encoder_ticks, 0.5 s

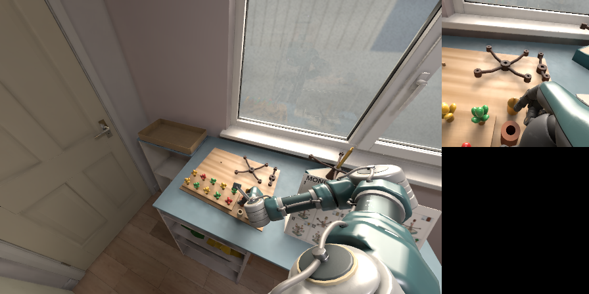R joints 31 77 -80 127 1 -78 160, 402 -335 979, 48 13 -87, 29 -96 1, 37, tips 15 11 125, 15 82 126, 6 44 74, -10 41 65, -22 40 59. Torso joints 882. Base. Head -30 40. Camera 125 -48 1614, 66 -38 -64, -50 -87 0
2405,2924,1138,3492,2058,1162,3866,37,15,11,125,15,82,126,6,44,74,-10,41,65,-22,40,59,882,0,0,2048,1707,2502

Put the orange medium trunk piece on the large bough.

2416,2894,1094,3450,2032,1175,3886,24,15,19,125,15,71,126,6,44,74,-10,41,66,-22,40,59,883,0,0,2048,1707,2502
